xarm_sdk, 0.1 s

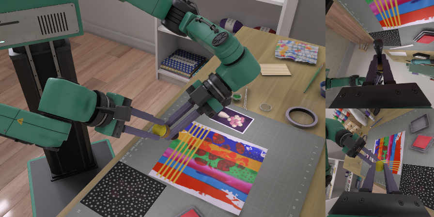R 471 201 177, -3 77 -64, 50 -54 -68, 23. L 453 235 140, 1 -80 -60, 94 21 -28, 12. Camera 957 21 679, -71 29 -65, 38 93 0
right.set_servo_cartesian([470.5, 201.3, 177.2, -133.2, -21.9, 21.3])
right.set_gripper_position(247)
left.set_servo_cartesian([453.0, 234.7, 139.7, -155.0, 48.8, 122.2])
left.set_gripper_position(128)

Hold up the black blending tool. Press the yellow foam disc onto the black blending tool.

right.set_servo_cartesian([470.5, 201.2, 177.2, -133.2, -21.9, 21.3])
right.set_gripper_position(244)
left.set_servo_cartesian([453.0, 234.6, 139.8, -155.0, 48.8, 122.3])
left.set_gripper_position(0)
